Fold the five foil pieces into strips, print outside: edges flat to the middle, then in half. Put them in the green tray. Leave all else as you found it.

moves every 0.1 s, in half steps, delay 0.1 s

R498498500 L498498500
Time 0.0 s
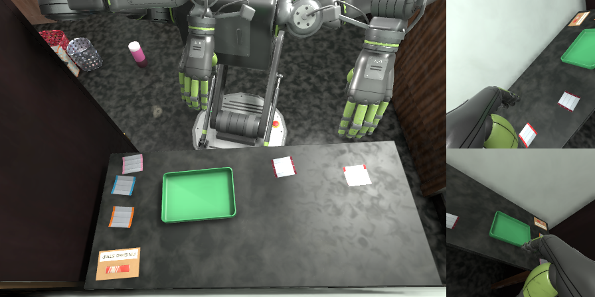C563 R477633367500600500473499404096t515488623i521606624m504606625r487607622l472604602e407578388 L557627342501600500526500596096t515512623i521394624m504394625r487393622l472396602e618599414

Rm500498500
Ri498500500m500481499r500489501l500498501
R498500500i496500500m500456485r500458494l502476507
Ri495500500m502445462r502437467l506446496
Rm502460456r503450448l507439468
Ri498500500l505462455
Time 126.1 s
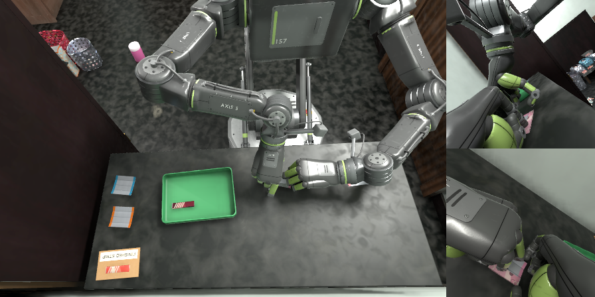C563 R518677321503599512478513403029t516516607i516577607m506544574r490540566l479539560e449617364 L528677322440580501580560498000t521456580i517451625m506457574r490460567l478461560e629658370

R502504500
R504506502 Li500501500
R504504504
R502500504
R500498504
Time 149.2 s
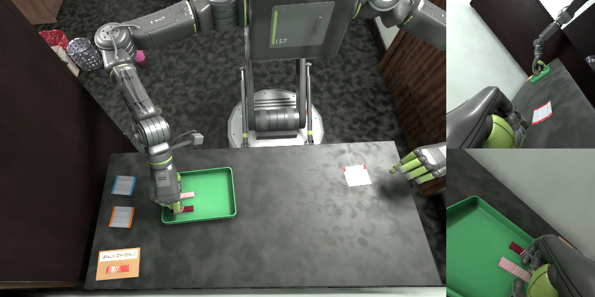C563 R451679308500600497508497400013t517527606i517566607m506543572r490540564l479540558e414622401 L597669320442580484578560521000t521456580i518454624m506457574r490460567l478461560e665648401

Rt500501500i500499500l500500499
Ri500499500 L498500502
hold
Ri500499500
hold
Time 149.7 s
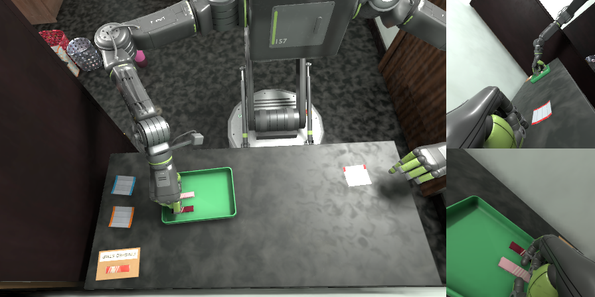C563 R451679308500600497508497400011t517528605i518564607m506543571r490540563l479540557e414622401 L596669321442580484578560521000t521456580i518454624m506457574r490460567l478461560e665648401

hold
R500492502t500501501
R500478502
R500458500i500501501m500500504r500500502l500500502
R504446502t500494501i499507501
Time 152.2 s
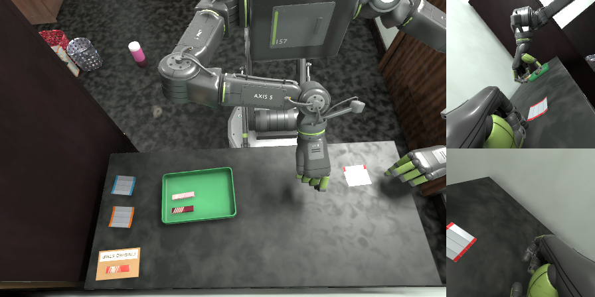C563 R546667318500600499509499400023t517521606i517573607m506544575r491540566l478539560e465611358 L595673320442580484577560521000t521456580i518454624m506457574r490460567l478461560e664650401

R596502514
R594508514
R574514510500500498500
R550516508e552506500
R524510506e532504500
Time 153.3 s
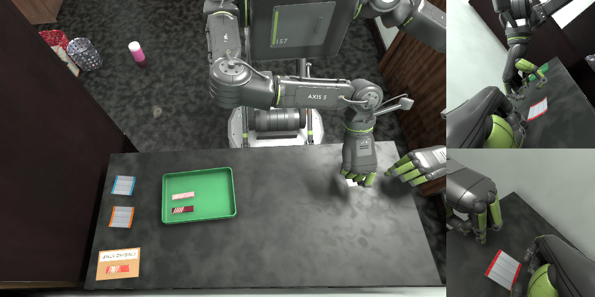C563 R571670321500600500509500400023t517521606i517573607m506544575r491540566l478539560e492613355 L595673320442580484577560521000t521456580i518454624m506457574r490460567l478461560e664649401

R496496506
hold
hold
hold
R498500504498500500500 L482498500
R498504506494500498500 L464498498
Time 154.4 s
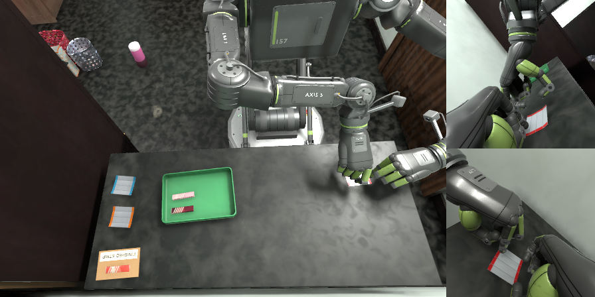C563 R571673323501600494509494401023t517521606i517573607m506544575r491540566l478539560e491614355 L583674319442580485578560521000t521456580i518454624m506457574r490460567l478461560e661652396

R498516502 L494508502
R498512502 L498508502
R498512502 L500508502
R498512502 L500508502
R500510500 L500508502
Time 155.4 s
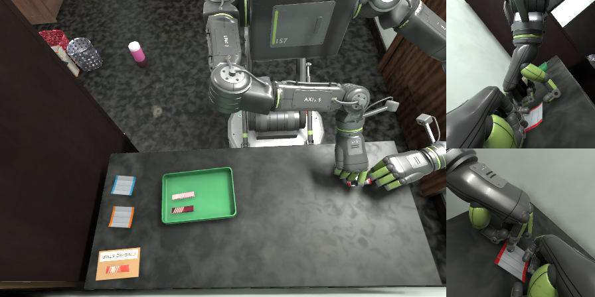C563 R571679324501600492509492401023t517521606i517573607m506544575r491540566l478539560e492618354 L582677319442580484577560521000t521456580i517452624m506457574r490460567l478461560e660654396

R498498496t498494501 L500508502i500499500
R498494492498500500500t499493501 L498508502
R498496488e502490502 L498508502
R500498488i500501500e504494500 Li501505498e502498500
R500498488t501500500
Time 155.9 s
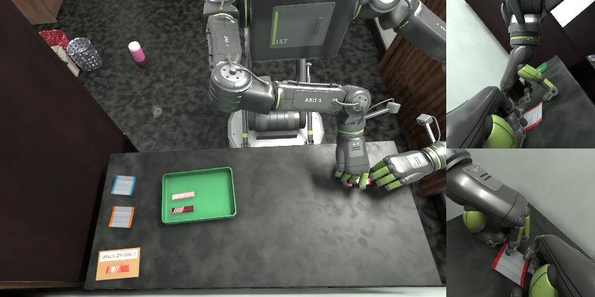C563 R571678321501600491509491401031t515515607i516577607m506544575r491540566l478539560e492617354 L583677320442580484577560521000t521456580i517449625m506457574r490460567l478461560e660654396

R500500488 L496508500
R500498494t501502499 Li500503499
R500496498 Li500503499
R500492498 Li500504499
R500490496
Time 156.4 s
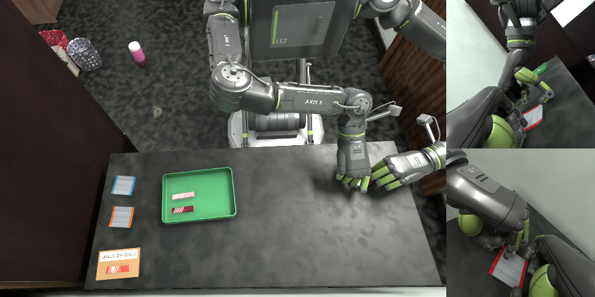C563 R571678320500600491509491401030t516516607i516577607m506544575r491540566l478539560e492617354 L582677319442580484577560521000t521456580i517450625m506457574r490460567l478461560e660654396

R498490496
R498492494 Li501504499
R500492494t500501500 Li501505498
R500494492
R500496492
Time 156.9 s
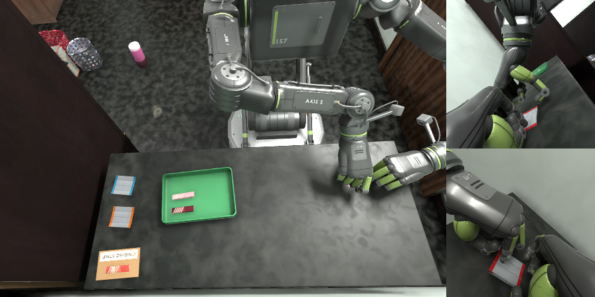C563 R571676318501600491509491401029t516517607i516577607m506544575r491540566l478539560e492616355 L582677319442580484577560521000t521456580i517450625m506457574r490460567l478461560e660654396

R498498492 Li501508497
R500498494 Li501507498
R500498494 Li501507497
R500498494
R498500494
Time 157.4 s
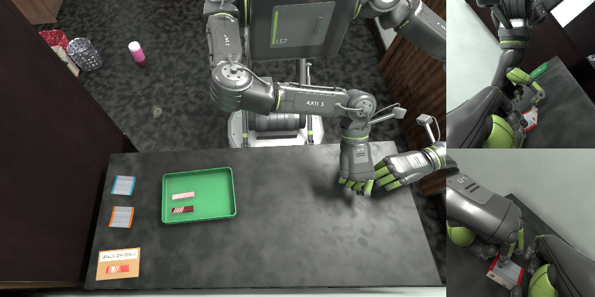C563 R571676316500600491509491401029t516517607i516577607m506544575r491540566l478539560e493617355 L582677319442580484577560521000t521456580i517451625m506457574r490460567l478461560e660654396

R498500496 Li501507497
R500502496
R500504496 Li501508497
R500508496t501499499 Li501509497
R498512498 Li502510496
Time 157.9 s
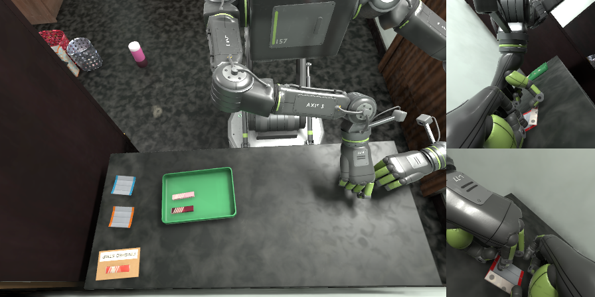C563 R572677315501600491509491401029t516517607i516577607m506544575r491540566l478539560e493617355 L582677319442580484577560521000t521456580i517451625m506457574r490460567l478461560e660654396

R498516500 Li502513495
R498522502 Li502512495
R498530502t500499500
R496532500500500500500t500498500 L500512502502500498500i502509496
Li502510495
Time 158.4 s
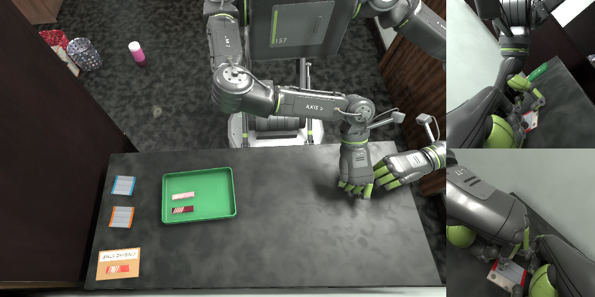C563 R572679315501600492509491401027t516519606i516577607m506544575r491540566l478539560e493619354 L582677320442580483577560520000t521456580i518455623m506457574r490460567l478461560e660654396

Rt501496501 Li502508496
Li501509496
Rt501495501 L500510500i501510496
Rt502495501 L498498500i500510495
L498484498i500509496
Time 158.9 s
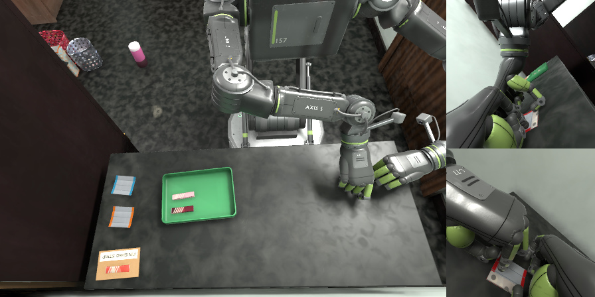C563 R572679315501600492510492401028t515518606i516577607m506544575r491540566l478539560e493619354 L582677320442580484577560521000t521456580i519455624m506457574r490460567l478461560e660654396

Rt502495501 L500482498i500505497
L500484502i500499501
L494492514i499496502
Rt503495501 L486500524i499495502
L484508518i499497501
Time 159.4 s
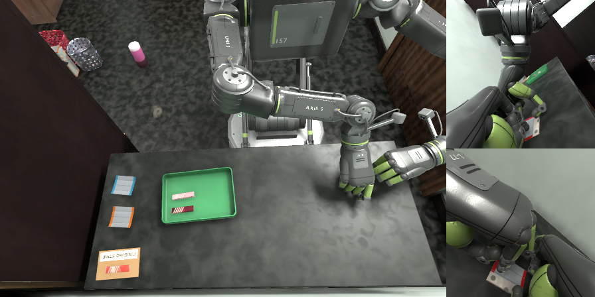C563 R572679315501600493510492401029t515517606i516577607m506544575r491540566l478539560e493619354 L582674322442580484577560521000t521456580i518457623m506457574r490460567l478461560e661652397

L486516506i499496502
Rt503494502 L494522500i499495502
R496530502 L500526500i500498501
R496520502e502502500 L502518498
R496510504e504498500 Li500501500
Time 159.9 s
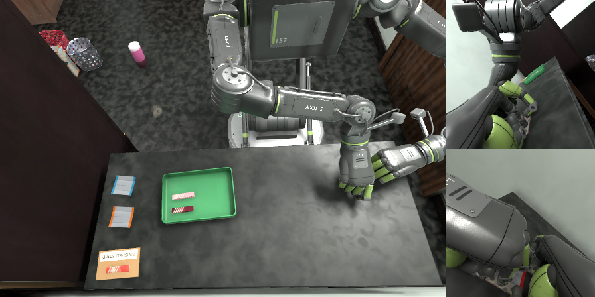C563 R572678314501600492509492401029t516517607i516577607m506544575r491540566l478539560e493619354 L580677324442580484577560521000t521456580i517451625m506457574r490460567l478461560e662654399

R498500504e502496500 L498514498
R496490506e500494500 Li500502499
R488486508500500500500t500496500e492490500 L498510498i500503499
R482484508502500500500t499501499e484490500 L496506498i500503499
R486488504t498504499e488492500 Li501505499
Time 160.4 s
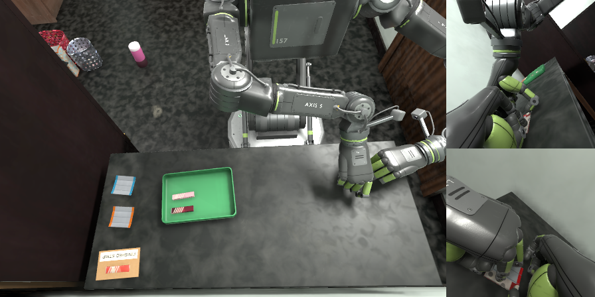C563 R570676316501600493509493401034t518512608i516577607m506544575r491540566l478539560e492617354 L580677324442580484577560521000t521456580i517449625m506457574r490460567l478461560e662654399

Rt498504499 L496506498
R498498502
hold
R500500500502500500500
R508506500514496502500
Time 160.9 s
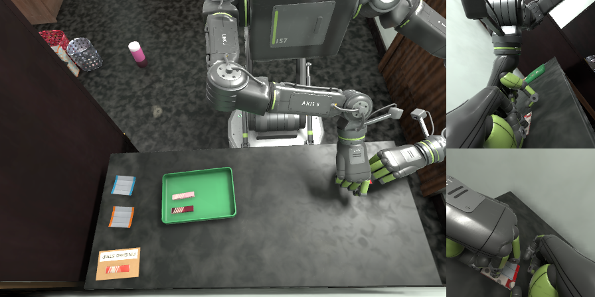C563 R569676316501600493509493401030t516516607i516577607m506544575r491540566l478539560e490616354 L580677324442580484577560521000t521456580i518453624m506457574r490460567l478461560e661653399

R516512502524494502500 L500510500
R512512502526496502500 Li499501500
R504508502522498502500
R498502504
R496500508
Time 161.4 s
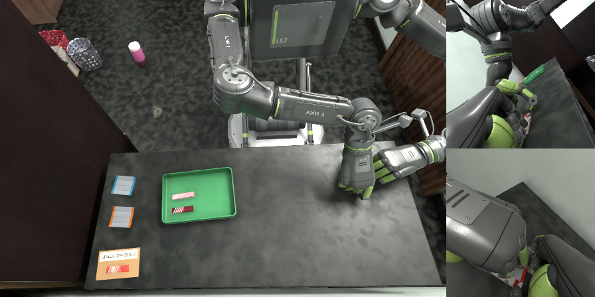C563 R572678317499599512512512402030t516516607i516577607m506544575r491540566l478539560e494619354 L580677324442580484577560521000t521456580i517451625m506457574r490460567l478461560e661653399

R496500512500500500500 Li500503499
R496500512 Li500504499
hold
hold
R498500502
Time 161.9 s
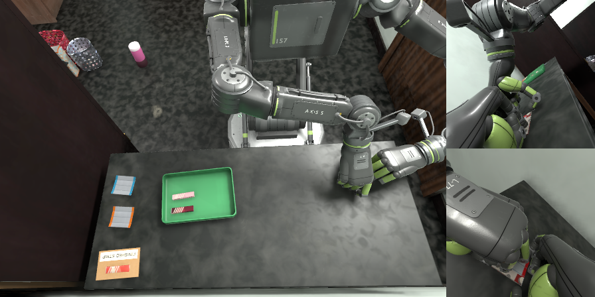C563 R571678319499599512512512402031t516516607i516579607m506544575r491540566l478539560e493619354 L580677324442580484577560521000t521456580i517452625m506457574r490460567l478461560e661653399

Ri500498501
hold
R498498502
R498496502i500497500
R498494504
R498492504
R498492504i500496499
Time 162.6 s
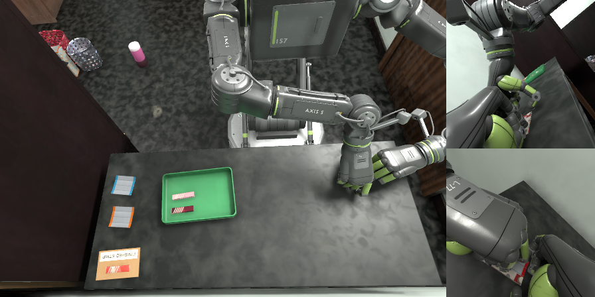C563 R571677320499599512512512402031t516516607i516579608m506544575r491540566l478539560e493618354 L580677324442580484577560521000t521456580i517452624m506457574r490460567l478461560e661653399

R498492506
R498492508i500496499 Li500502499
R498494508
R498496508
R498496508
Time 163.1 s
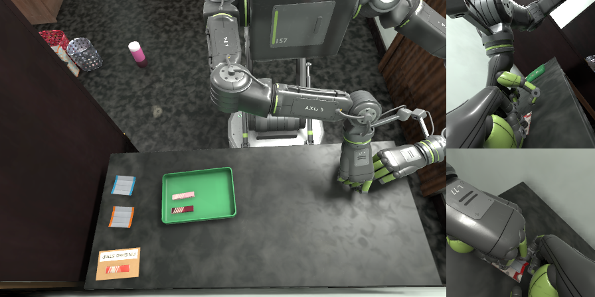C563 R571676321499599512512512402029t516516607i516575607m506544575r491540566l478539560e493617354 L580677324442580484577560521000t521456580i517453624m506457574r490460567l478461560e661653399

R498496508
R498498508i499500500
R498500508i499501500
R498500508
R496502508i499501501e502496500
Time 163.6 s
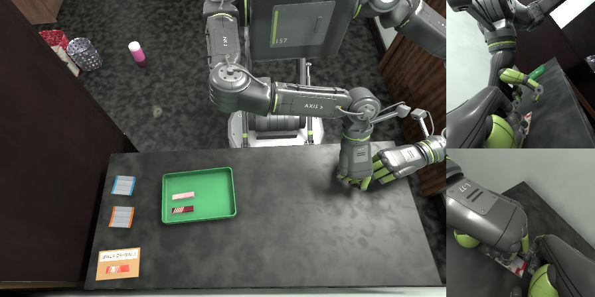C563 R571676323499599512512512402029t516516607i516576607m506544575r491540566l478539560e492617354 L580677324442580484577560521000t521456580i517453624m506457574r490460567l478461560e661653399

R496504508e502496500
R498506506i499501500e502500500 Li500501499
R498508506
R498512504 Li500501499
R498516502 Li500500499
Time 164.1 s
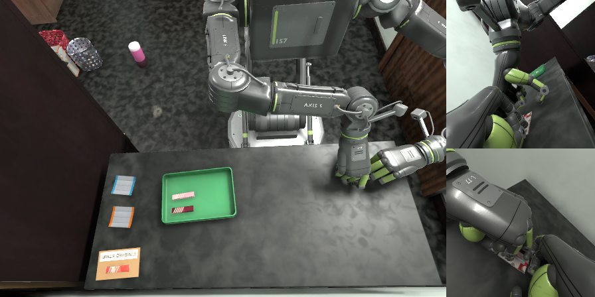C563 R571677325499599512513512402030t516516607i516577608m506544575r491540566l478539560e492617354 L580677324442580484577560521000t521456580i517453624m506457574r490460567l478461560e661654399

R498524500
R498534502
R498532504i499503503
R498530506 Li500499500
Ri498505506
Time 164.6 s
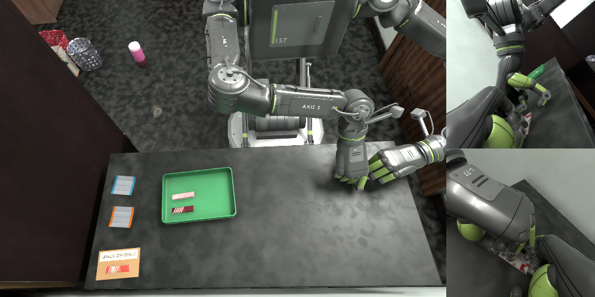C563 R570680324500600509512509401028t516516607i517574603m506544575r491540566l478539560e491619354 L580677324442580484577560521000t521456580i517453624m506457574r490460567l478461560e661654399

Ri498506507 Li499498500
Ri498507508 L500508498i499498500
Ri497508508 L498496498i499497500
R498530506510498504500i497509508 L496484496i499497500
Ri497510508 L498480496i499496501
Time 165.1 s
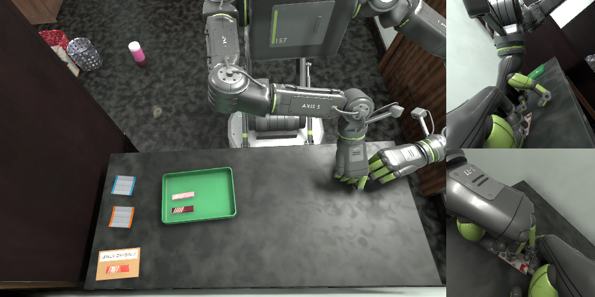C563 R571679324500600508512508401028t516516607i517574605m506544575r491540566l478539560e491619354 L580676324442580484577560521000t521456580i517453624m506457574r490460567l478461560e662653399

Ri497511508 L504484496i500498501
Ri497512508 L512492480500496500500i500499500e500490492
L514500466500494500500
R498532506i497512507 L508510474
Ri497513507 L500516488500498500500i500502500
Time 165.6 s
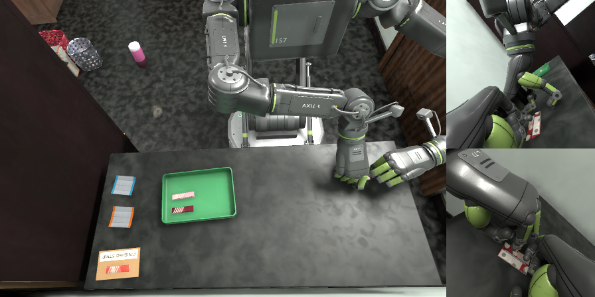C563 R571679324500600508512508401028t516516607i517574606m506544575r491540566l478539560e491619354 L582674319443580483577560523000t521456580i517452624m506457574r490460567l478461560e661652396

L500522496
R498530506i497514507 L502524500
R498518504 L502518500
R498506504 L500516498i500501500
R498496500 Li500501500
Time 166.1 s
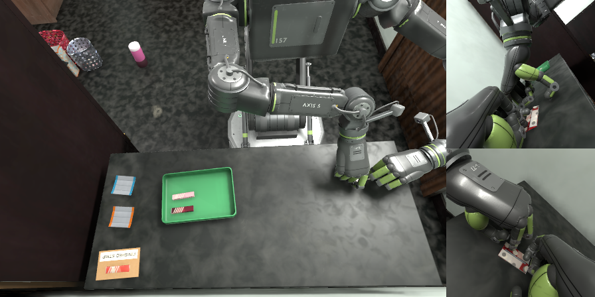C563 R571678325500600510512510401029t516516607i516576608m506544575r491540566l478539560e491618354 L582677319442580482576560523000t521456580i517451625m506457574r490460567l478461560e661654397

R498492496504500502500i498512504
R498492490494496500500i498510502 L496510498i500502499
R498492486484492498500i499505500e496490500 L496506498i501503499
R502496482480486496500i501494497e494492500 L496506498
R506500480482482496500i502490496e492498500 Li500503499
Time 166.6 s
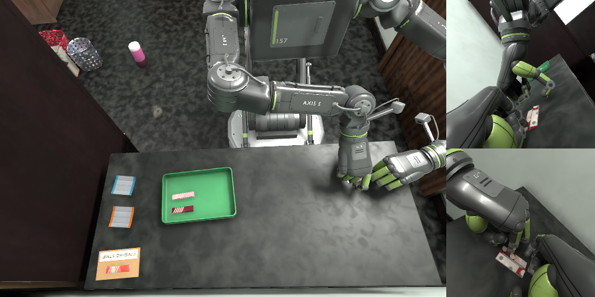C563 R571676322500600503517503401035t516516607i514588612m506544575r491540566l478539560e491617354 L582677319443580482576560523000t521456580i517451625m506457574r490460567l478461560e661653397

R504500488490486498500i502491497 Li500503499
Ri501495498 Li500504499
hold
Li500502499
R500500498
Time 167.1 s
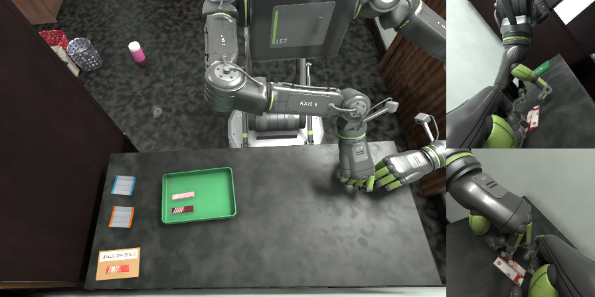C563 R572676320501600497524497403030t516516607i516577608m506544575r491540566l478539560e489616354 L582677319442580482576560523000t521456580i517453624m506457574r490460567l478461560e661653397

R500506494498498500500
R500512492
R500512494500498498500 L498510500i500499500
R500510496
R498506494500500500500
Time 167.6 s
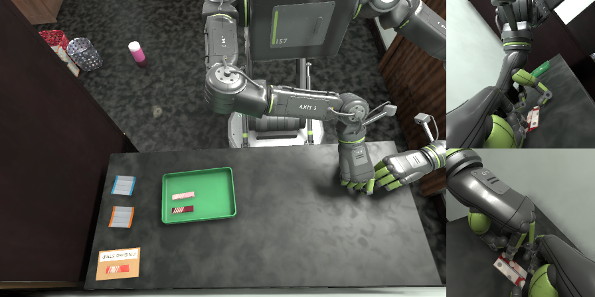C563 R572679318501600496526496403030t516516607i516577608m506544575r491540566l478539560e489618354 L582677319442580482576560523000t521456580i517453624m506457574r490460567l478461560e661653397

R500502492
R500502492
R500502492t500501500
R500502494
R500500496
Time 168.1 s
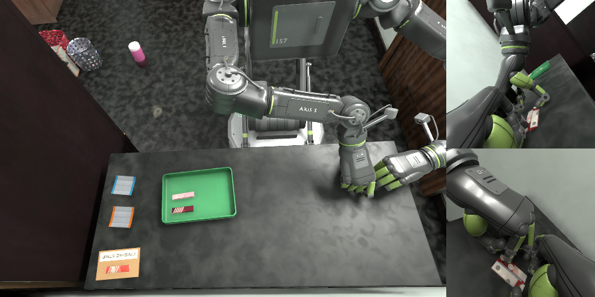C563 R572679316501600496526496403030t516516607i516577608m506544575r491540566l478539560e490619354 L582677319443580482576560523000t521456580i518453624m506457574r490460567l478461560e661654397

R498496496 Li499498501
R498494498
R500490498t501501499
R500488498 L498508502
R500488498 Li500501500
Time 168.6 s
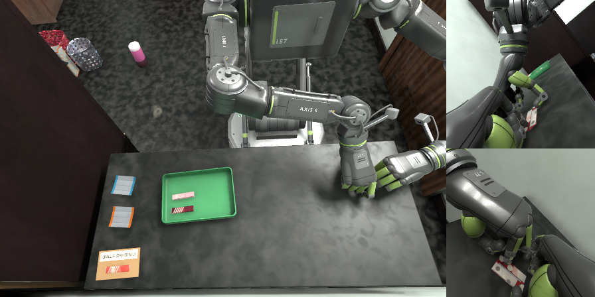C563 R573678316501600496526496403029t516516607i516577608m506544575r491540566l478539560e490618354 L582677319443580482576560523000t521456580i517451625m506457574r490460567l478461560e661654397

R498490496
R500492494
R500494492
R500496492 Li500502499
R500498490t499500500
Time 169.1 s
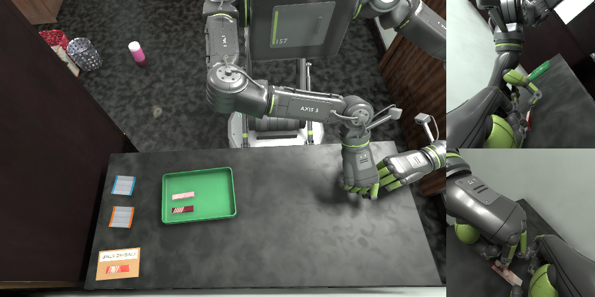C563 R573676314501600496526496403029t517517607i516577608m506544575r491540566l478539560e490617354 L582677319443580482576560523000t521456580i517451625m506457574r490460567l478461560e661654397

R500500490t499499500 Li500503499
R500500492 Li499500500
Li500501500
R498498502t500501500i500496500 Li500502499
R492498518502506500500t500503500i500497500m500500499r500500499 Li500504499
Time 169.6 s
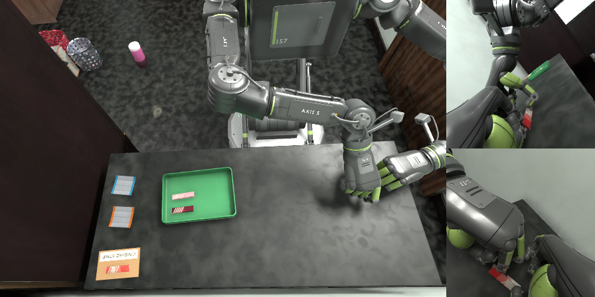C563 R573676312501600496526496403029t516516607i516577608m506544575r491540566l478539560e491618354 L582677319443580482576560523000t521456580i517450625m506457574r490460567l478461560e661654397

R488498536504514502500t501505499i501496499m500500497r500500497l501501498e498486502 L496506502
R488498544510516502500t501508498i501494498l501501497
R490500542514514502500m500500497r500500497 Li501504498
R494500524510510502500t500498501i500500501m500500502r499500502l500500502
Rt500497501i499503502l500500502 Li501505498
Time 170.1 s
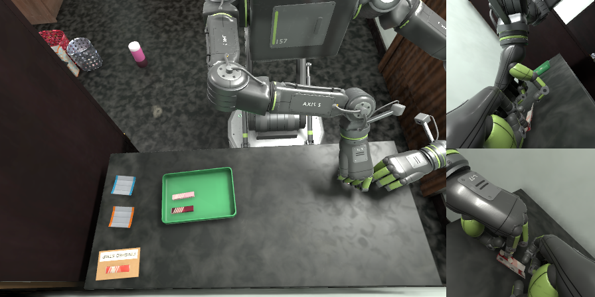C563 R571676321500600504515504401017t517524605i517569606m506544571r491540563l479540557e491616354 L582677319443580482576560523000t521456580i517451625m506457574r490460567l478461560e661654397

Rr500500502
Rr500500501l500500501 Li500505499
R498498502i500501500 Li501506498
R498504502504500500500
R498512500506500500500
R500518500
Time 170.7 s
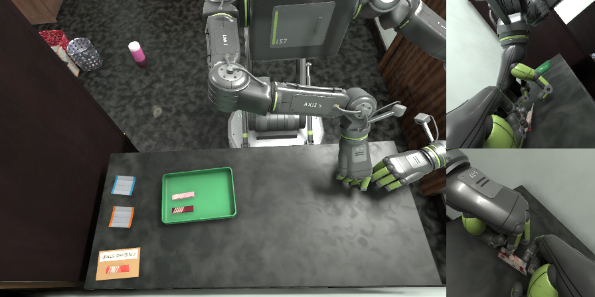C563 R571677322499600506514506401023t517521606i517573608m506544574r490540566l479539560e491617354 L582677319443580482576560523000t521456580i517452625m506457574r490460567l478461560e661654397

R498518502 L498506502i501506498
R498512504 L496496502
R498510504 L496486502
L500478502i500503499
L504474506i499500500
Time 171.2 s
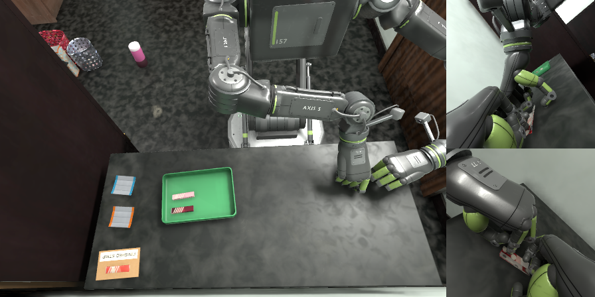C563 R571679321500600506514506401022t517521606i517572606m506544574r490540566l479539560e491618354 L582675319443580483577560523000t521456580i518456623m506457574r490460567l478461560e661653397

Ri499502503 L500480526500498500500i500498501
L494488544i500498501
Ri499503504 L492500546i500498501e522486534
L492508534i499498501
L492520518
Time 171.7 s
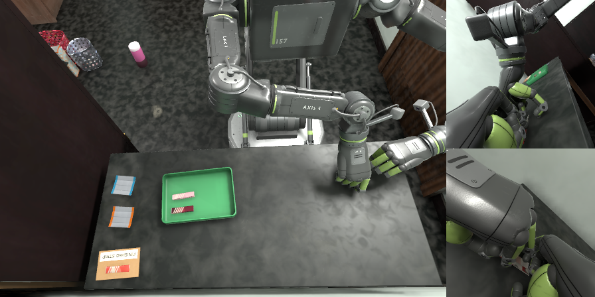C563 R571679321500600506514506401022t517521606i517572607m506544574r490540566l479539560e491618354 L581673327443580482577560524000t521456580i518453624m506457574r490460567l478461560e665650402

L492526506
L496516496
Ri499504504 L500504492
L500498490i500501500
L498496488
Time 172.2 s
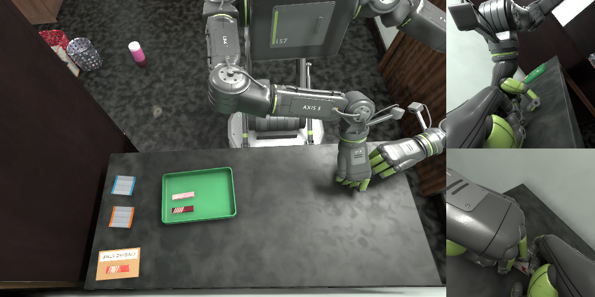C563 R571679321500600506514506401022t517521606i517572607m506544574r490540566l479539560e491618354 L581677327443580482576560524000t521456580i517452625m506457574r490460567l478461560e665651403

L500492488
L500490488
Ri499505504 L502488490i500499500
L504488490
L504488490
